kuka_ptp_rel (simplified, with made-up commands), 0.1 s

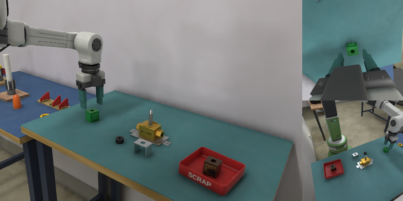R joints -68 76 96 65 -80 -79 101, 821 304 73, 0 0 -100, -99 16 0, 60. Torso joints 516. Camera 183 -419 460, 76 54 -36, 59 -81 5

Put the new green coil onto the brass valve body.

PTP_REL {A1 0.17, A2 -0.67, A3 0.20, A4 -0.50, A5 0.45, A6 0.53, A7 0.18}
